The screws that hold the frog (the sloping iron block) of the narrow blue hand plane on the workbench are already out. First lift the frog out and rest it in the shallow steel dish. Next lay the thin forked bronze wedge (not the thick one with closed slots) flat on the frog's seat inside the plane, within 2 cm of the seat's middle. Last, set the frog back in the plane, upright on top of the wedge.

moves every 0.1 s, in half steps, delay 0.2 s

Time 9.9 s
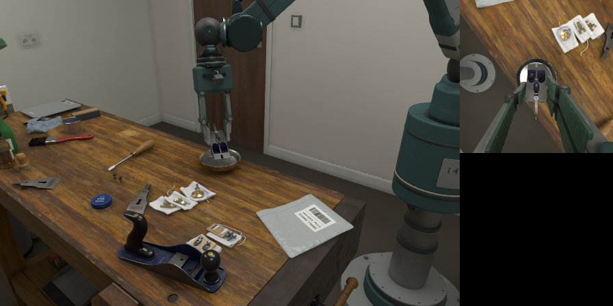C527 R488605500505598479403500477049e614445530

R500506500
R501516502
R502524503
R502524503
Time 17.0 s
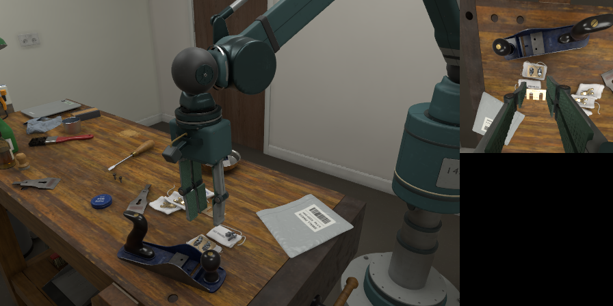C527 R484608407502600499419503559049e606465482

R445498419508482518500
R454512434504486516500
R465526455502490512500
R481528479499494507500
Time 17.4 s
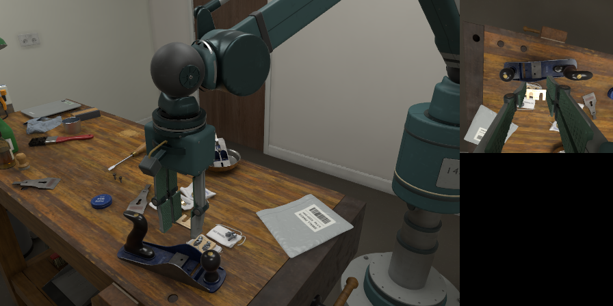C527 R471605388492599506412490546049e601479469

R493524492
R497512499
hold
hold
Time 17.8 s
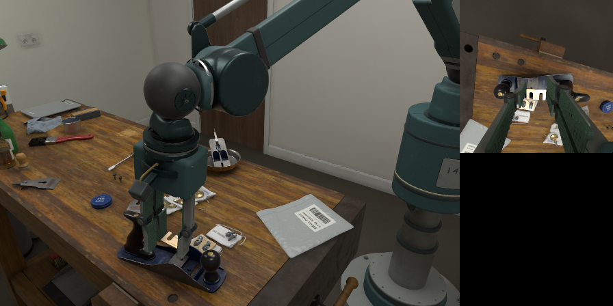C527 R467610383487599506411486543049e600482467

hold
R498508501
R498516501
R497526502
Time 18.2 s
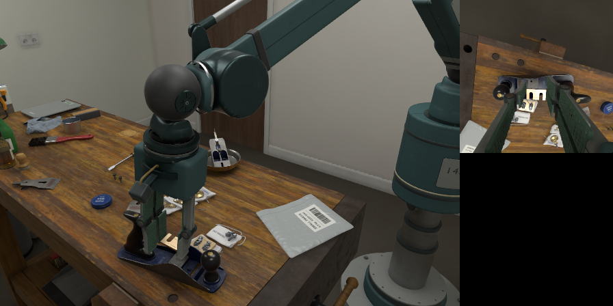C527 R467611383487599506411486543049e599483467

R498532504
R497532502
R498522501
R498514501
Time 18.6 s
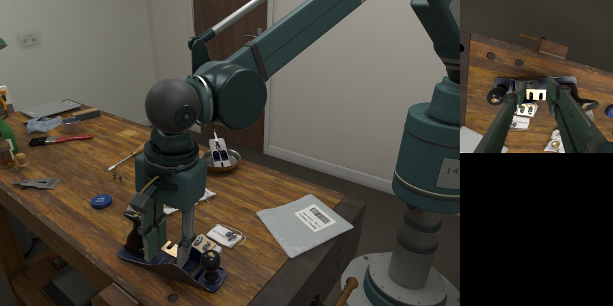C527 R466617384487599506411486543049e598485466

R498510501500500500510
R498506501500500500505
hold
hold
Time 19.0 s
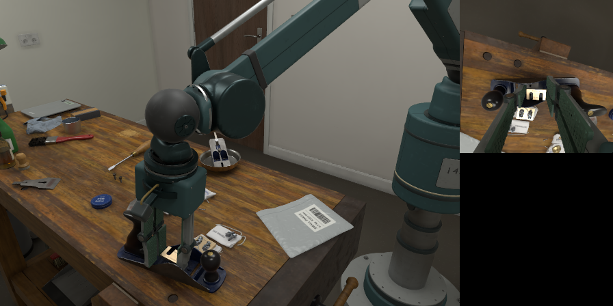C527 R466620384487599506411486543049e597487466

hold
hold
hold
hold
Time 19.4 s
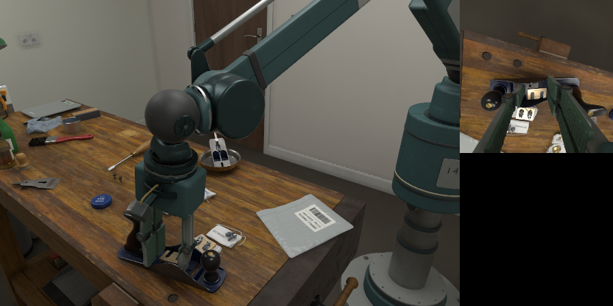C527 R466620384487599506411486543055e597487466

R502490499
R503478498
R506460499
R509444500
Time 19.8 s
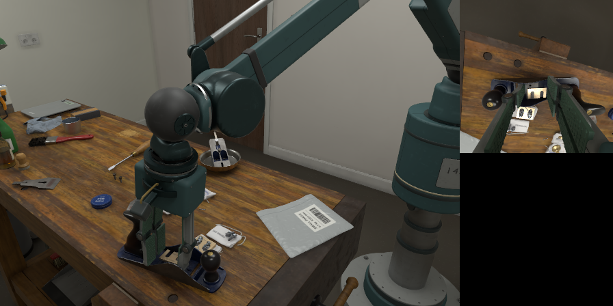C527 R466618384487599506411486543055e598486466

R517426509
R524422526
R532440556
R538470582
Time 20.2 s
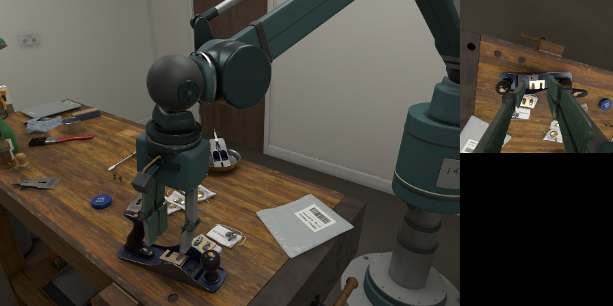C527 R470602387487599506411486543055e603476470

R538484596500498500500
R536486599501494497517
R526488603499490494500
R518492605498486492500
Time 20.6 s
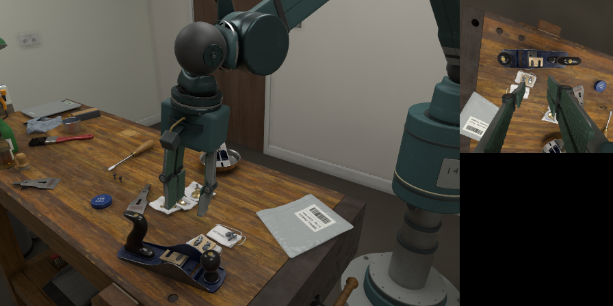C527 R478597406486599504410486541055e612460482

R512494606498482492500
R509494605496480493500
R507494606495478491500
R507492606495478491500
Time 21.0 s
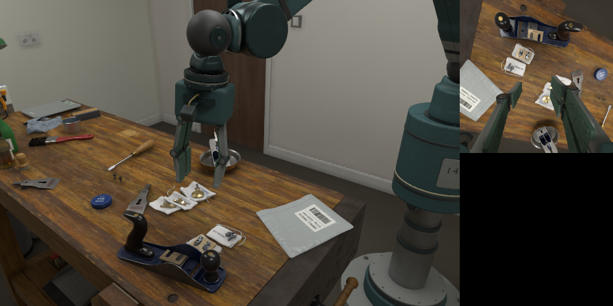C527 R481595426489599500405490531072e615452492

R509494605496480493500
R510494607495480496500
R508494603495480496500
R508494603494480494500
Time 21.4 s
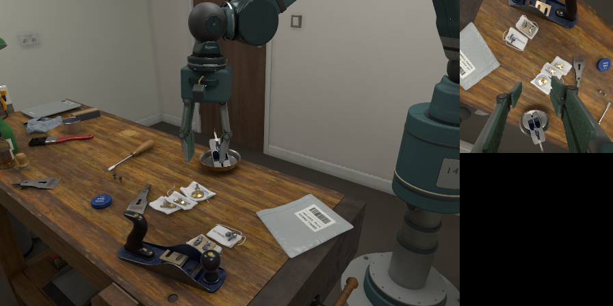C527 R483593453495600492401496513072e618445508

R508494603494480494500
R507494606495478496500
R509492605494478497500
R508494603494480497500
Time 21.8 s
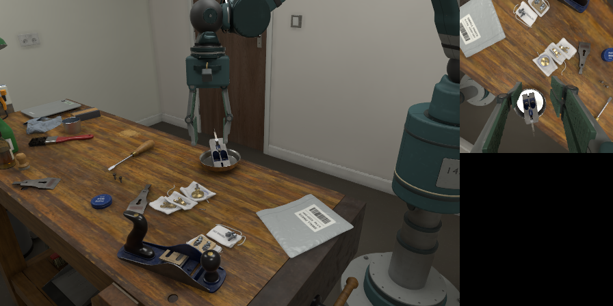C527 R484592477499599486400499496072e620441520

R509500601494480497500
R508508592495482496500
R507528565496486498500
R507544533499492498500
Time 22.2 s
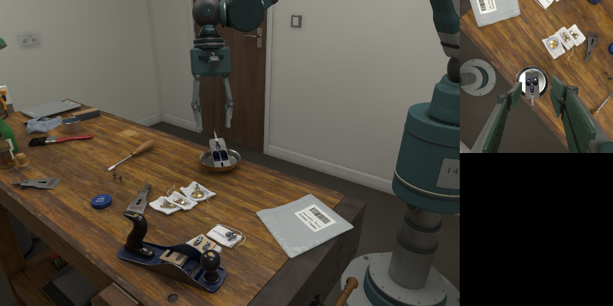C527 R486592499504598479402500481072e620440530

R504540511502496499500
R500526500
R500512496
hold
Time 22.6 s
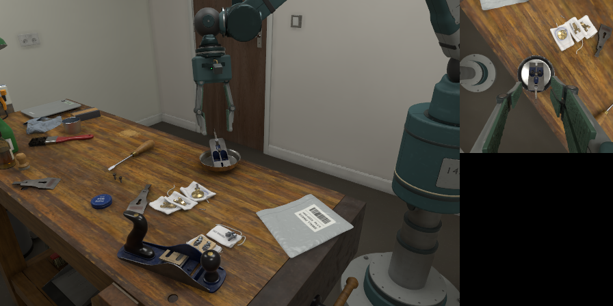C527 R487600504505597478403499477072e616443532

hold
R500500500
hold
hold
R500506500
